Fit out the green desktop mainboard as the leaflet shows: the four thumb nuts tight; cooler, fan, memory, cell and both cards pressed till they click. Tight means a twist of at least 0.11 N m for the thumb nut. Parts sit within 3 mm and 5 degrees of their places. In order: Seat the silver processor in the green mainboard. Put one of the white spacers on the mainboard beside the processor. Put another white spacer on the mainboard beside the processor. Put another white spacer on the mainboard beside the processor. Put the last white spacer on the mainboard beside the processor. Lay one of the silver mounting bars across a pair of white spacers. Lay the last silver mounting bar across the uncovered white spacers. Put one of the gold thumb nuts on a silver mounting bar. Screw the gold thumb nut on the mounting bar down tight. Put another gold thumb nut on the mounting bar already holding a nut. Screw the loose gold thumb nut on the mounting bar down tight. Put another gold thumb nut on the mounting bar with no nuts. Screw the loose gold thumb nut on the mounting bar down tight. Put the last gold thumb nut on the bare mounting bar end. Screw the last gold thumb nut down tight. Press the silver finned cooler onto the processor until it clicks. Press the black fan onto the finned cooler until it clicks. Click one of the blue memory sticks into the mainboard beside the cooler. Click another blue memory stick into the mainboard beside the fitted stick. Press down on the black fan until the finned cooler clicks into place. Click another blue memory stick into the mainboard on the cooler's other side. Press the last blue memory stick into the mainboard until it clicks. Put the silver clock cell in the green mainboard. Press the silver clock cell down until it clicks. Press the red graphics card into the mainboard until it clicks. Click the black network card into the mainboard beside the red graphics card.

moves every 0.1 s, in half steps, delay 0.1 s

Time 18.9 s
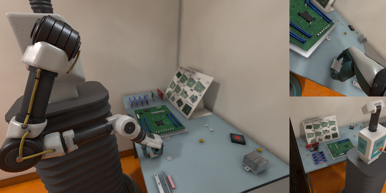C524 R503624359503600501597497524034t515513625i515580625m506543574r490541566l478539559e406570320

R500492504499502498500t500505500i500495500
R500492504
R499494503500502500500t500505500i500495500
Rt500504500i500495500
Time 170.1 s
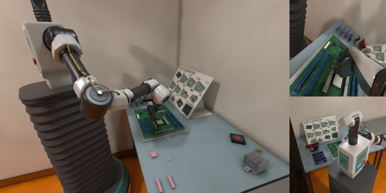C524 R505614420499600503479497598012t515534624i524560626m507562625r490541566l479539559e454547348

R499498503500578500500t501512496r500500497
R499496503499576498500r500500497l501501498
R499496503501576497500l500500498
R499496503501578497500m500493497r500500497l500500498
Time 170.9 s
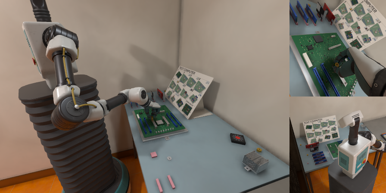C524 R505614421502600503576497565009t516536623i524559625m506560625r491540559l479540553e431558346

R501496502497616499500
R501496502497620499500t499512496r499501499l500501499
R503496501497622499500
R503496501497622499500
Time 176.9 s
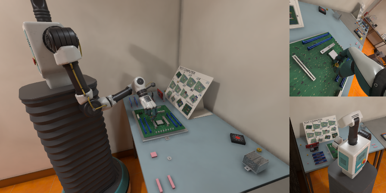C524 R505614421502600498548497412009t515535624i524558625m506559625r489543556l478542551e424581404

R498498496500438500500t501497500i500503500m500503500
R496498497500404500500l500499500
R496498497500390500500
R497496499500388500500i500501500
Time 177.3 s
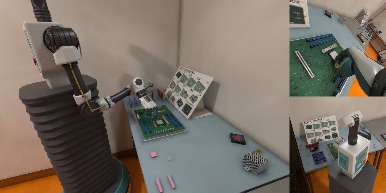C524 R505614421502600497570497429016t516531624i524562625m506562625r491543556l478542551e419581399

R498496501502388499500
R498496501502388499500
R498496501502388499500i500501500m500501500r500498504l500500503
R498498501502386499500t499499500i500502500m500502500l501499503
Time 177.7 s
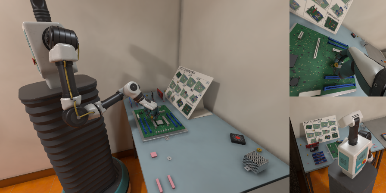C524 R505614421503600499600497495017t516531624i524562625m506562625r491543556l478541551e415577375

R499498503502386499500r499499507l501498506
R499496503503392501500i499501501l501499503
R500496504503406501500t500499501r500500504l500500503
R500496504501414502500m501501500r500500502l500500502
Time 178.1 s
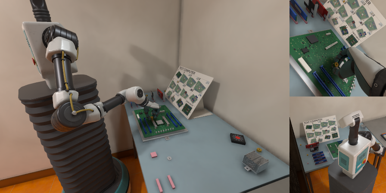C524 R505614420503600501577497564019t515530624i524564625m506564625r490541563l478540556e430559347

R501498502501420502500r500500502
R501496502501420502500
R501496502501422502500r500500501l501500501
R502494504503420501500
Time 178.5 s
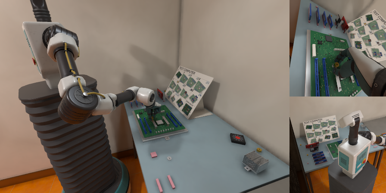C524 R505614420501600502532498595021t515529625i523564626m507565625r490541565l478539558e446545340

R502494504503418501500
R502494504502412499500t496500499
R503494505500404500500
R505494506501408502500t491500499
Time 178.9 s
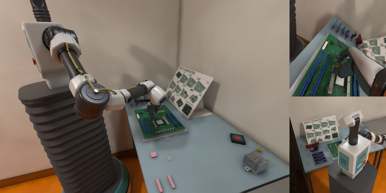C524 R505614420499600503478497598021t522529625i523564626m507565625r490541566l479540559e453548347

R508494507503440501500t488499500
Rt495499500
Rt501500501
R496496500
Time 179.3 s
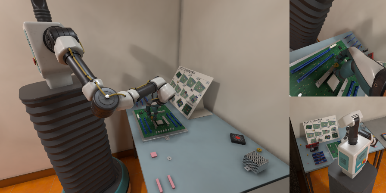C524 R506614421498600503440496580021t512529624i523564626m507565625r490541566l479540559e457556361

Rt502502500i500497499m500498500
Rt501506500i500494500m500496501
hold
R498496501500504500500t500505500i500495500m500495500
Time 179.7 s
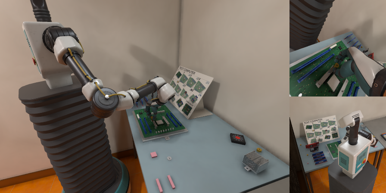C524 R505614421498600503440496580016t515531625i523561625m507563625r490541566l479540559e457556361

R498496501500508500500t500500499i500494500m500494500
R498498501498534501500t500503499i500498499m500498499
R499498498497568499500t501510497i499496498m499496498r500500499
R499498498499590498500t502516495i499494497m499495496r500500497l500500497
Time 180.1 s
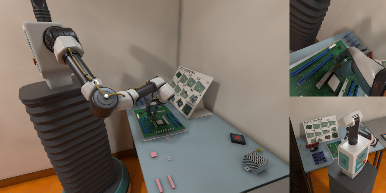C524 R505614421498600503447496585011t515532625i524557626m507560626r490541566l479540559e457554358

R497498499501590497500t502517494i498492497m499493496
R498498501502582499500t502515495i498490496m500492496r500500497
R498496501500578500500t502514496r500500497l501501498
R499496503500576500500l501501498
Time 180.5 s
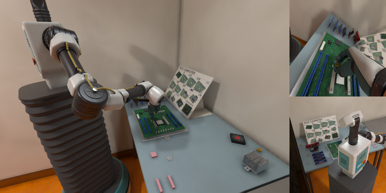C524 R505614420500600503501497600008t514537624i524558626m506560625r490540563l479540556e451544343

R497496504501576497500r500500497l500501498
R497496504501576497500
R499496503501580497500r500501497l500500498
R499496503500588500500
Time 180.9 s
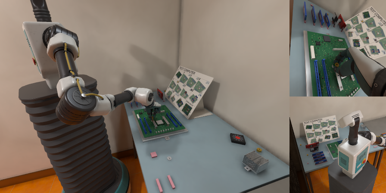C524 R505614420501600503550497586008t515536624i525558625m506560625r490540559l479541554e441548340

R499496503499596498500t503514495r500501498l500501498
R501496502499606498500
R501496502499614498500
R501496502497618499500r499501499l500500499
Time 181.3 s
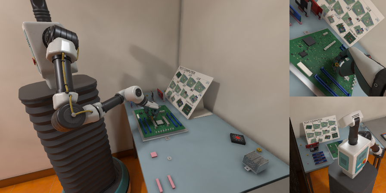C524 R505614421503600502592497539008t515536624i525558625m506560625r490542557l478542552e422567355

R501496502497622499500t501512496i497491497m500495498
R501496502496624500500t500510497i497492498m500496499r500501499
R501496502497624499500
R502496499498622501500i498492497
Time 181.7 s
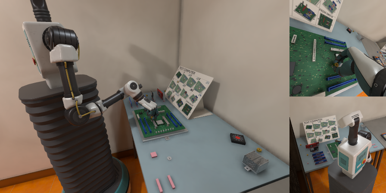C524 R505614421503600500592497460009t516535624i524559626m507559625r490542556l478542551e414581387

R500496500498612501500t500508498i499494498m500497499
R499496498498570501500t500503499i500499499m500499499
R497498499497518499500t501500500i500502500m500502500
R496498497498458501500t501497500i500504500m500504500
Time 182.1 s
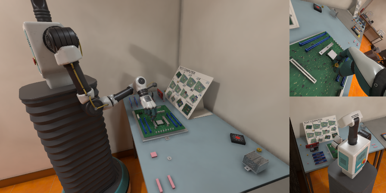C524 R505614421502600497544497410010t515534625i524558626m507559625r490543556l478542551e425581405

R496498497500416500500t501496499i500507500m500506500r500500501l500500501
R496496497500392500500t500496499i500506500m500505500r500499502
R497496499500386500500i500503500m500502500r500498506l501498505
R498496501500388500500r500499504l501497505
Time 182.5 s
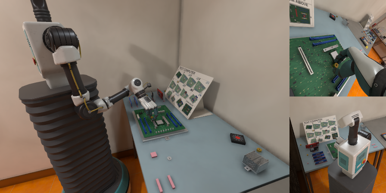C524 R505614421502600498577497437020t516530624i524565625m507565625r490542557l478542551e417581396

R498496501502388499500t499500500m500499500l501498505
R499496503502386499500i500499500r500500502l500500504
R499496503502386499500
R499496503502386499500r500500502l500500502
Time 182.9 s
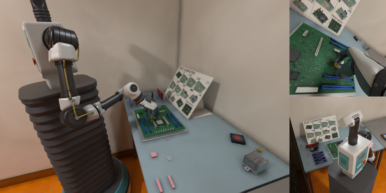C524 R505614420503600499600497506021t515529624i524565625m507565625r490541561l479539557e416576370

R497496504503390501500r500500502
R497496504503400501500r500500502
R499496503503410501500r500500502
R500496504503416501500
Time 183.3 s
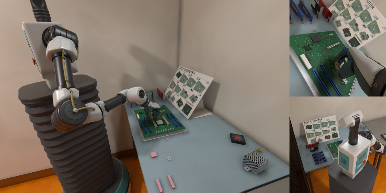C524 R505614420503600501571497570021t515529624i524564625m507564625r490541564l478539559e432557345

R502496504501420502500r500499501
R502494504501422502500
R501494502501420502500
R499494503503418501500
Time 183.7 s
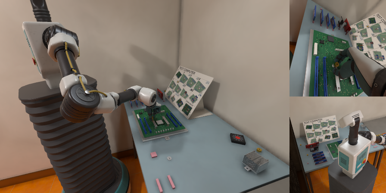C524 R505614420501600502524498597021t515529624i524564625m507564625r490540566l478539559e447544340

R498494505503414501500
R498496505503406501500
R498496505501402502500
R498494505501428502500
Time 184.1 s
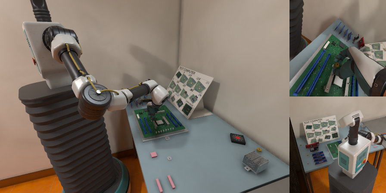C524 R505614420500600503468497595021t515529624i524564625m507565625r490540566l478539559e454550350

R498494505501464502500
hold
hold
R500498500t500503500i500496500m500497500
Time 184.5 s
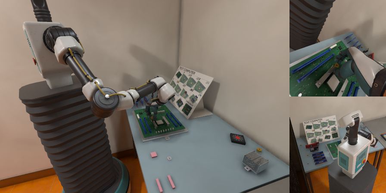C524 R505614421498600503439496579021t515529624i524564625m507565625r490540566l478539559e457556360

R501498502500502500500t500504500i500495500m500495500
R499498503500506500500i500495500m500495500
R498498501499514498500t500504500i500494500m499500500
R497498499497544499500i500494500m500501500
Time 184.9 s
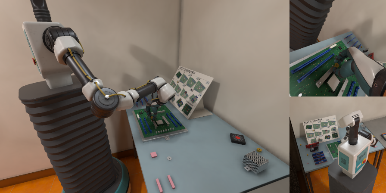C524 R506614421498600503440496580013t515532624i524560626m507561626r490540566l478539559e457556361

R499498498497576499500t500501500i499498499m500498499
R497498499500592500500t501506498i499496498m500495498r500500499l501500499
R497498499502588499500t502511496i498494497m500492497r500500497l501500497
R498498501502582499500t502513496i498491497m499491497
